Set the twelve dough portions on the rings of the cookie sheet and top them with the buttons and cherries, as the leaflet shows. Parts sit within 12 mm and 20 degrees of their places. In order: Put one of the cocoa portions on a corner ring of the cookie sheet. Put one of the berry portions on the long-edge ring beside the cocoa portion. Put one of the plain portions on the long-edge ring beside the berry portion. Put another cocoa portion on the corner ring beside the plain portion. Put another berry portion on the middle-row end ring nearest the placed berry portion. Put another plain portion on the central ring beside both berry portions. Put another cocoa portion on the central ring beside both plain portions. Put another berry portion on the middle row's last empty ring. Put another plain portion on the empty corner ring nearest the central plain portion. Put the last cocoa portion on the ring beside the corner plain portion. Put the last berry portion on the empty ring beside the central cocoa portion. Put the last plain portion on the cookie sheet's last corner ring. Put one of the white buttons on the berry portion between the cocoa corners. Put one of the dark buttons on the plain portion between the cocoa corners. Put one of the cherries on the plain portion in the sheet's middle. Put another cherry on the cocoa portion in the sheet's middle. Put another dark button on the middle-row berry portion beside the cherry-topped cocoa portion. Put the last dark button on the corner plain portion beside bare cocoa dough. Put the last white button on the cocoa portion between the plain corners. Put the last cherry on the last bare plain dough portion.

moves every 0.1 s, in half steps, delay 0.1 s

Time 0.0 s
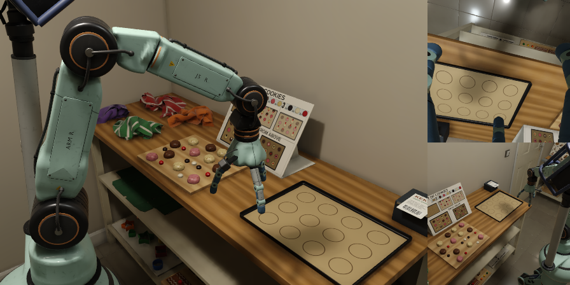C526 R517633462501600500461500592142t500418647i571541647m429541647e440536439

hold
B503501502
B512505508
B524510515
B535514523
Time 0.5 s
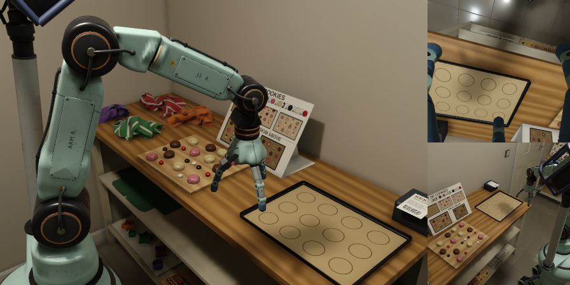C526 R519633467501600500459500591142t500418647i571541647m429541647e443536444

B544518529
B551522534
B555524537
B558525538
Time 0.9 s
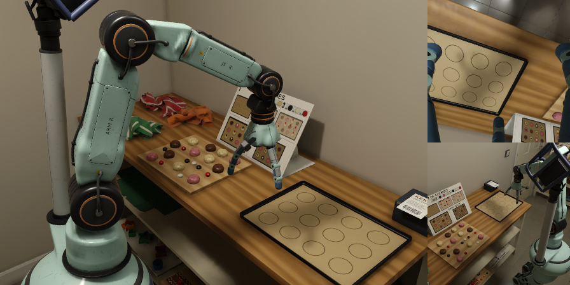C526 R532633495501600500450500587142t500418647i571541647m429541647e458536463

B558525538
B555524537
B549521533
B543518528
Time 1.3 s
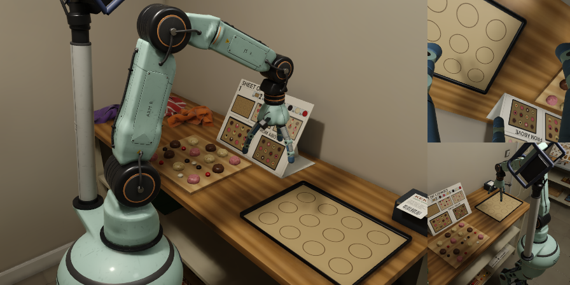C526 R542634527501600500441500581142t500418647i571541647m429541647e472536487

B534514522
B522510515
B510505508
hold
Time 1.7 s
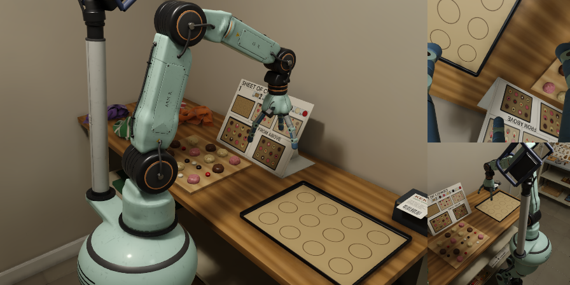C526 R546634542501600500437501578142t500418647i571541647m429541647e478536498

hold
hold
hold
hold
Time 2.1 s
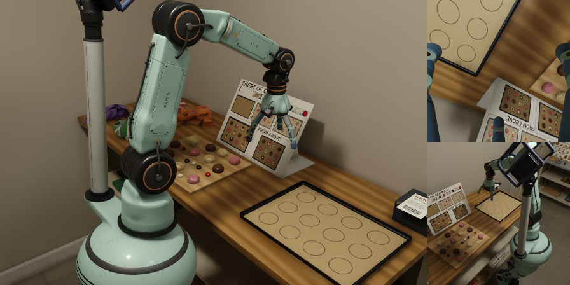C526 R545633541501600500437500578142t500418647i571541647m429541647e477536497

hold
hold
R481512517500502500500t500508500i493496500m507496500
R461526538499504502500t500512500i490494500m510494500
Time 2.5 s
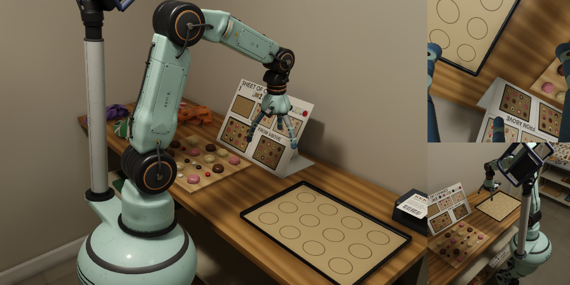C526 R544634542501600500438500578142t500420647i569540647m431540647e477536498

R446536553499506502500t500511500i490494500m510494500
R438540559500506500500t500509499i491495499m509495499
R434542562500506500500t500506500i491495500m509495500
R435542560502508501500t500505500i490495500m510495500
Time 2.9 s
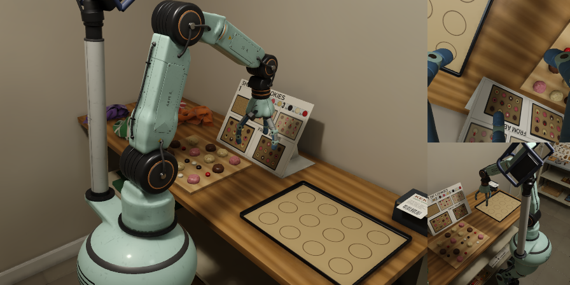C526 R529644556501600499442501581113t500434647i555532647m445532647e477537502

R435544560502510501500t500505500i490494500m510494500
R434544562502510501500t500507500i490494500m510494500
R434548562502508501500t500508500i490494500m510494500
R435548560502508501500t500508500i490494500m510494500
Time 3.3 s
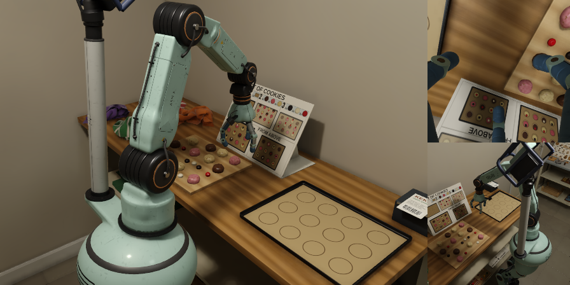C526 R516653568500600500447500585092t500441647i545526647m455526647e477539509

R439552558500508500500t500508500i490494500m510494500
R441556557502508501500t500508500i496498500m504498500
R446562553502508501500t500509500i496498500m504497500
R453566545502506501500t500511500
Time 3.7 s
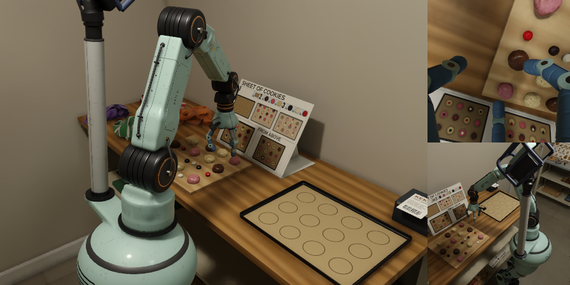C526 R503665580500600499452501588074t500451647i537521647m463521647e478544521

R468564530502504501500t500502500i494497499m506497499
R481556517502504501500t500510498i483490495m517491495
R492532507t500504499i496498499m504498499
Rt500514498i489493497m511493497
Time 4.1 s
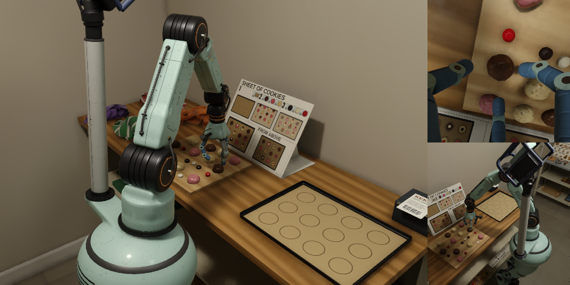C526 R498676585500600500455500589050t500461646i526515644m474515644e479550529

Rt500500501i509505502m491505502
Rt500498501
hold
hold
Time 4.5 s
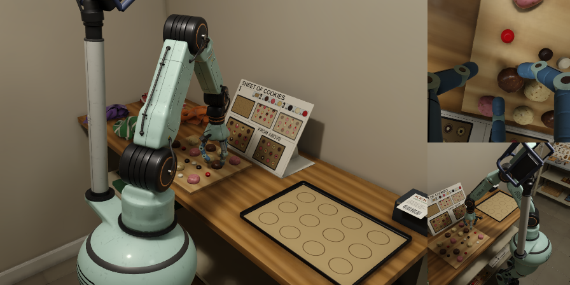C526 R498676585500600500455500589062t500461647i534519646m466519646e479549529

hold
hold
R499500515
R496500532
R495502538
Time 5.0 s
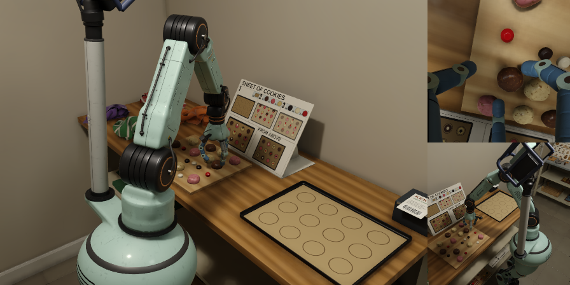C526 R498676587500600500455500589063t500460647i534520646m466520646e479551531

R496502532
R499500518
R499500506500500500500
hold
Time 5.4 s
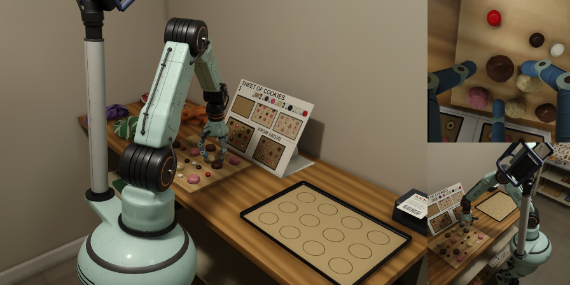C526 R497676592500600500455500589063t500460647i534520646m465520646e479552534

hold
Rt500501500
R500504500t500505499i494496499m506496499
R502510501t500501500i499500500m501500500
R502512501t500507498i491495498m509495498
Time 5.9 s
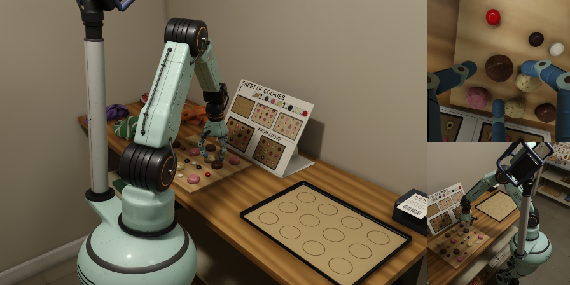C526 R497677593500600500455500589058t500463646i532519646m468518646e479553534

R500510500t500499501i501501501m499501501
R500510500
R500512500
R500512500
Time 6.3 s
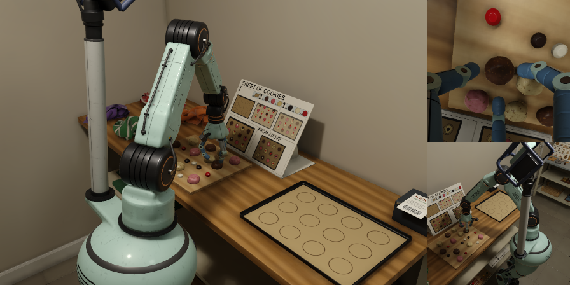C526 R497679593500600500455500589057t500463647i531518646m468518646e480554536

R500512500t500499500
R500510500
R500510500
R500512500
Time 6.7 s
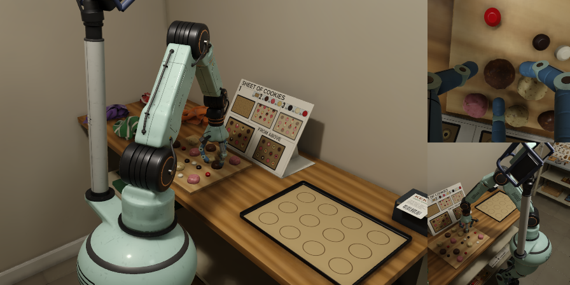C526 R497682593500600500455500589059t500462647i532519647m468519647e480555537

R500512500
R500512500
R500512500
R500510500
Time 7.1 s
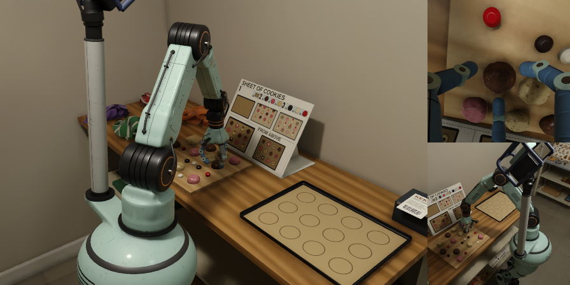C526 R497684593500600500455500589059t500462647i532519647m468519647e481557538

R500510500
R500512500
R500512500
R500512500
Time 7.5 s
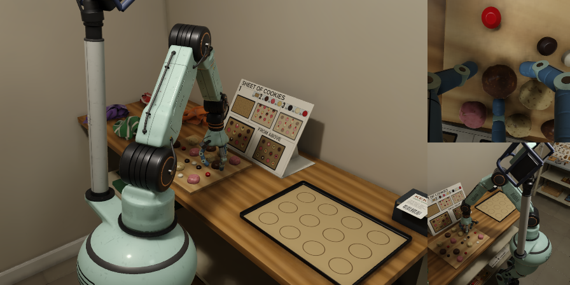C526 R497687593500600500455500589059t500462647i532519647m468519647e481558540

R500500500
hold
R500500500
hold
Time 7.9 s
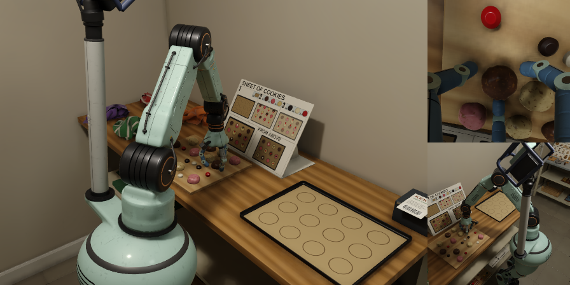C526 R497687593500600500455500589060t500462647i533519647m467519647e481558539

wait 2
R500498500t500504500i497498500m503498500
Rt500506500i496497500m504497500
R500498500i496497500m504497500
Rt500506500i496497500m504497500
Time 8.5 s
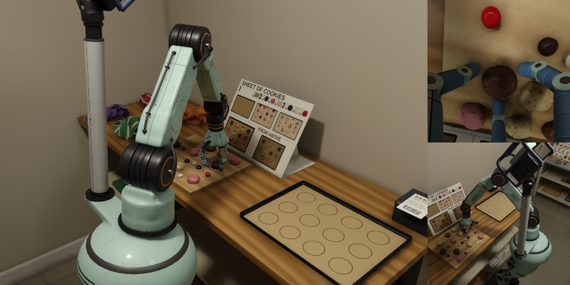C526 R497687593500600500455500589051t500467647i530517647m470517647e481558539

Rt500506500i495498500m505498500
Rt500506500i495498500m505498500
Rt500506500i495498500m505498500
Rt500502499i498499499m502499499
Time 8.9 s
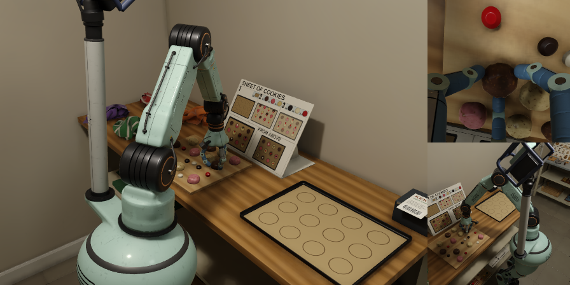C526 R497686593500600500455500589042t500473647i526515647m474515647e481558539

Rt500504498i494496498m506496498
Rt500507497i490494496m510494496
R501496498t500509496i488493495m512493495
R507470495t500509497
R517446489i490494496
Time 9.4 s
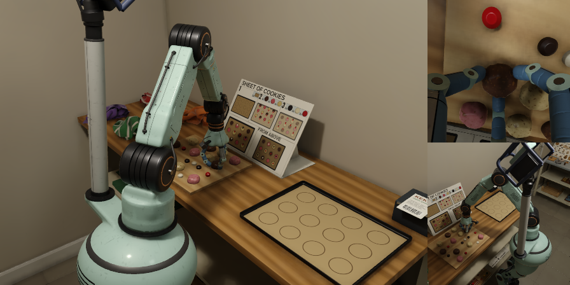C526 R498684592500600500454500589039t500474646i524514646m475514646e481556538

R543444471
R568460455
R584478446
R588492443
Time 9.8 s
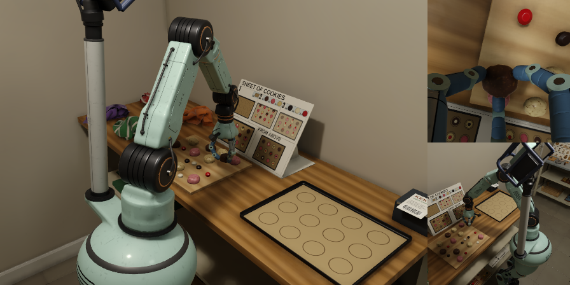C526 R511675584500600500455500589038t500474646i524514646m476513646e484551529

R586498442i490493496m509495497
R589500442
R588500443
R586500442
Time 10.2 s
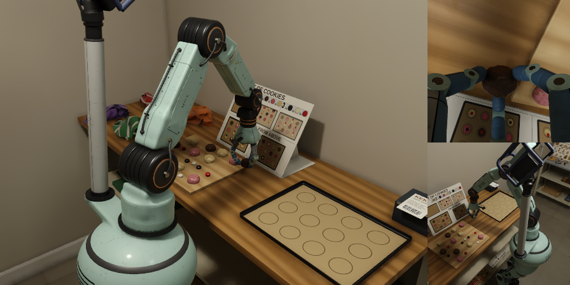C526 R531675571500600500455500589037t500474646i524514646m477513646e492551523

R585500444
R587500445
R588500443
R586500442
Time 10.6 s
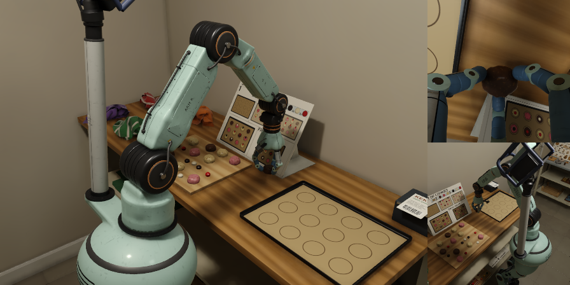C526 R550675559500600500454500589037t500474646i524514646m477513646e500554518

R589500442i491492496m508496497
R588504443
R583516445
R572530453
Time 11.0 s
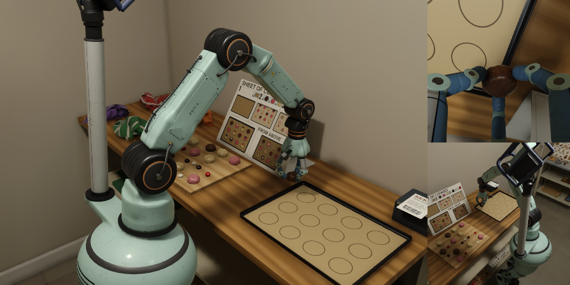C526 R569676546500600500454500589037t500474646i524514646m477513646e510559514

R549540470
R527544483
R510528494
R501508498
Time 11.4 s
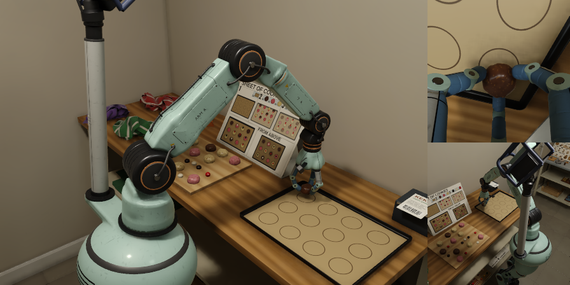C526 R576684541500600500454500589037t500474646i525513646m477514646e517565514

hold
hold
R499502502
R499504502
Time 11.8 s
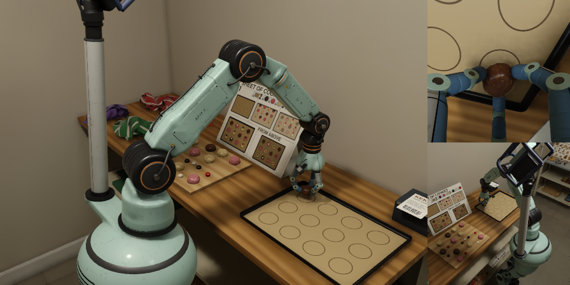C526 R576684541500600500455501589037t500474646i524512646m477514646e517565514

R500508500
R499508497i490495496m508495497
R501508498
R500508500
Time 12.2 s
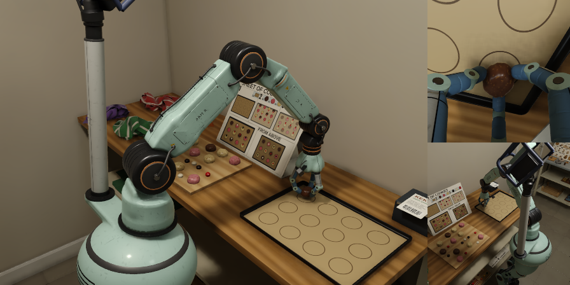C526 R576686541500600500455501589037t500475646i524512646m477513646e517565514

R500510500
R500510500
R500508500
R500508500i490496497m508495497
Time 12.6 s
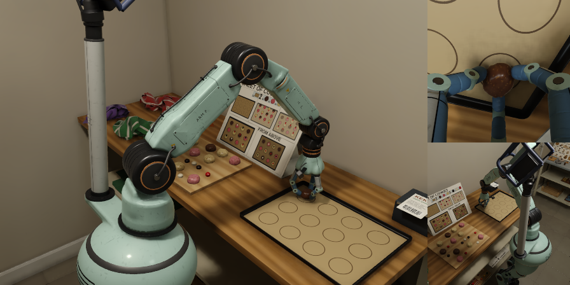C526 R576688541500600500455501589036t500475646i524512646m477513646e518567514

R500508500
R500510500
R500510500
R500500500
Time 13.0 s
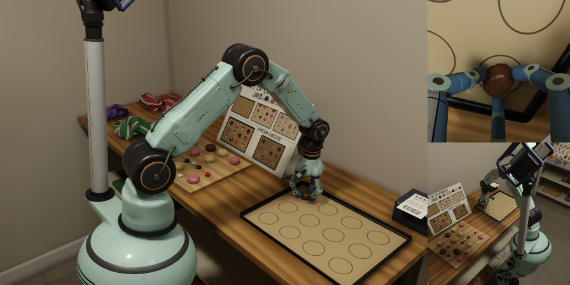C526 R576689541500600500455501589036t500475646i523513646m476513646e519567515

hold
hold
hold
hold
hold
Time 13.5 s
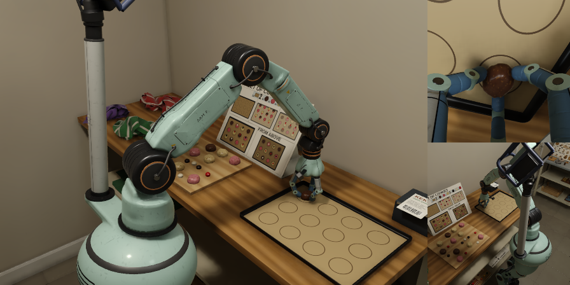C526 R576689541500600500455500589036t500475646i523513646m476513646e519567515

R500502500502500501500t500506498i492496497
Rt500503499i496498499m504498499
Rt500499500i501500500m499500500
R500498500t500497500i502501500m498501500
R500486500t500495500i504502500m496502500
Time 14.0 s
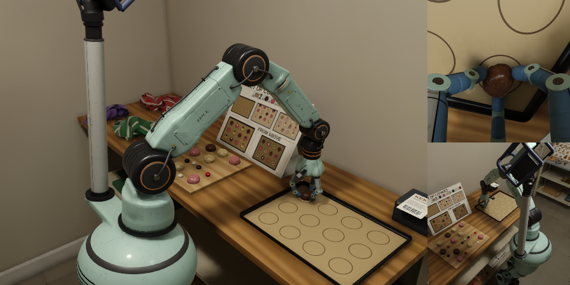C526 R576689541500600500455500589038t500474646i524514646m475513646e519567514

R496470503t500486500i511507500m489507500
R485446515t500488500i510506500m491506500
R470432529i507504500
R449446552m498502500
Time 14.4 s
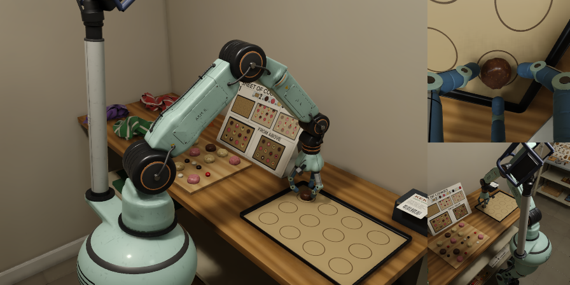C526 R574681543500600501455500589061t500461646i533519646m466519646e513561514

R430470569
R422488580
R423496579
R423500579
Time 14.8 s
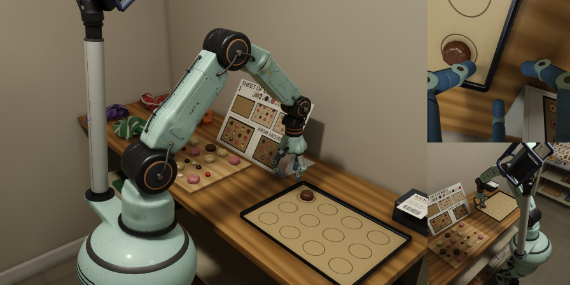C526 R559675558500600500455500589063t500460646i534520646m465520646e504557520

R420500579
R420500579
R420500579
R420500579
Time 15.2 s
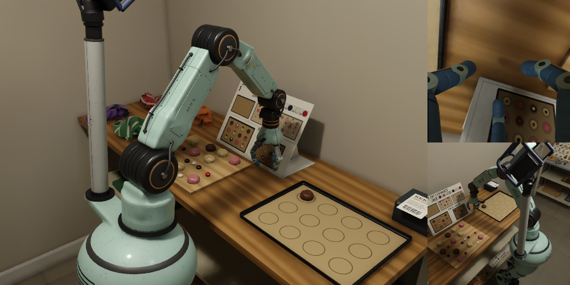C526 R539675578500600500455500589063t500460646i534520646m465520646e496556527

R423500579
R423504579
R424508577
R435516565
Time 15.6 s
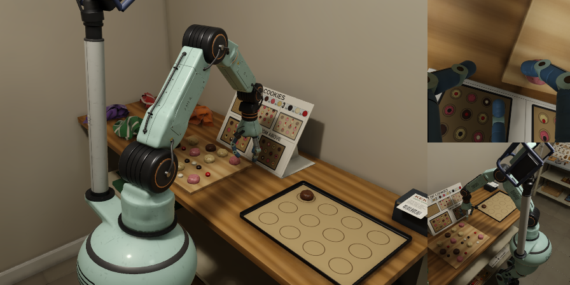C526 R522675595500600500455500589063t500460646i534520646m465520646e489558536

R452522547
R475516525
hold
R501500498500500500500
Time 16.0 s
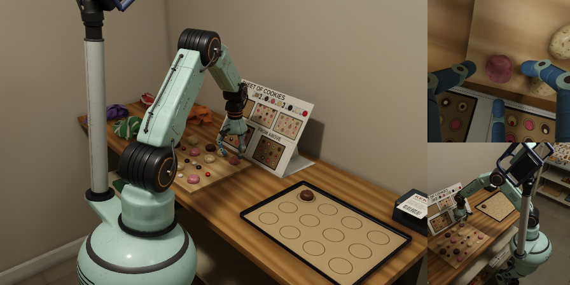C526 R515679601500600501455499589063t500460646i534520646m465520646e487561540

R501498498
hold
hold
hold
R503522499t500504500i496498500m504498500
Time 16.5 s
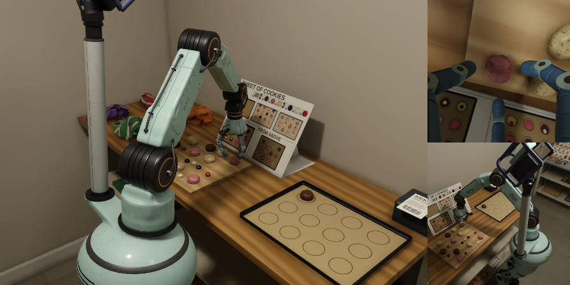C526 R515678601500600500455500589063t500460646i534520646m465520646e487561540

R503540499
R503540499t500504500
R501526498t500504500i496498500m504498500
R498514499t500504500i496498500
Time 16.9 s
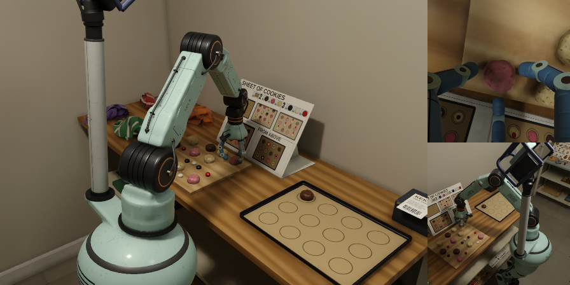C526 R516686601500600500455500589054t500465646i530517646m469518646e489565543

Rt500504500m504498500
R500500500t500504500i496498500m503498500
Rt500504500m503498500
Rt500504500i497498500m503498500
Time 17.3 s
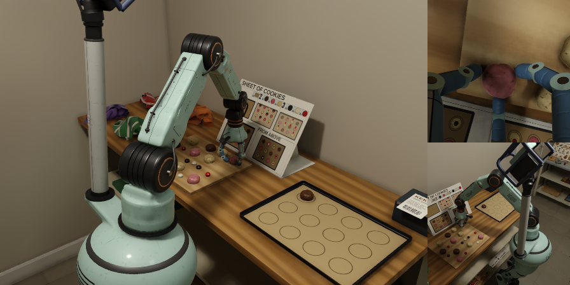C526 R516687601500600500455500589043t500471646i526515646m474515646e489565543

Rt500504500i497498500m504498500
Rt500504500i501500500m499501500
Rt500502499i497498499m503499499
Rt500504498i492496497m507496497
Rt500507497i488493495m512492495
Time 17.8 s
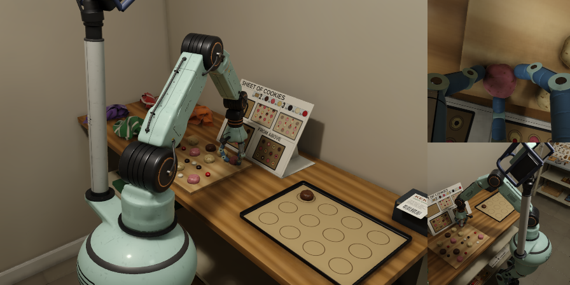C526 R516687601500600500455500589042t500472646i526515646m474515646e489565543

Ri489494496m511493496
hold
hold
R508470493m509495497
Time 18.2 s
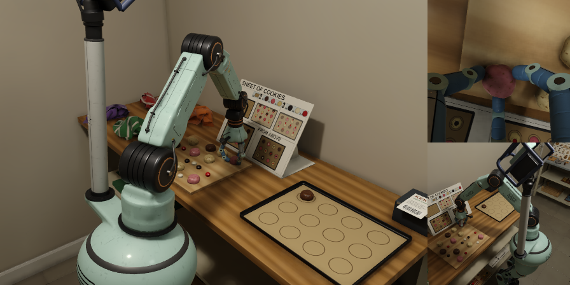C526 R516687601500600500455500589039t500473646i524513646m476514645e489565543

R519440483i491496497
R540440456
R562460433
R575480420
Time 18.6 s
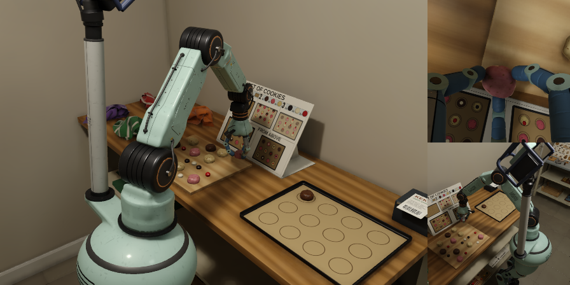C526 R524676592500600501455499589038t500473646i523513645m476514645e490558534

R577494417
R576500419
R578500420
R579500418
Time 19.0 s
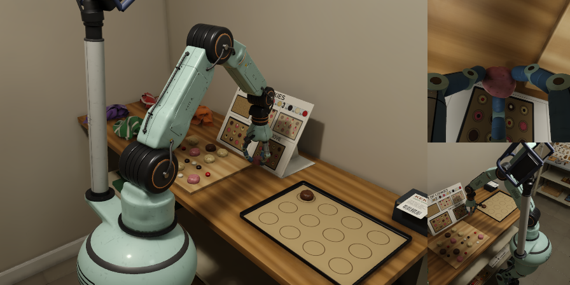C526 R541675574500600501455499589037t500473646i523513645m476513645e497556525

R576502419
R577502417500500500500
R576500419
R576500419
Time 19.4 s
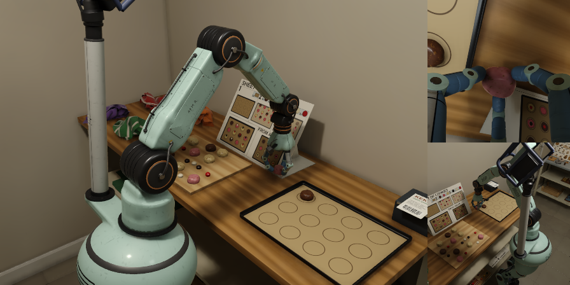C526 R558675556499600501454499589037t500474646i523513645m476513645e505556518

R576500419
R576500419
R579502418
R579510418
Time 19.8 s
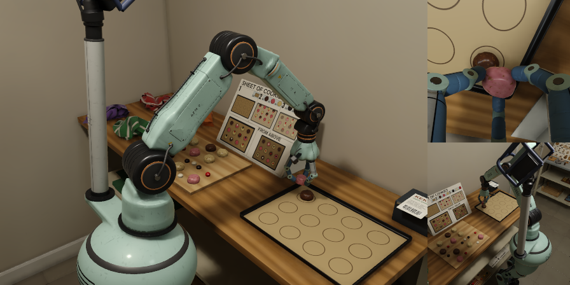C526 R577676536499600501454499589037t500474646i523513645m477513645e513559510

R575518422
R562540433
R546558450
R526558473t500506498i493495497m507495497
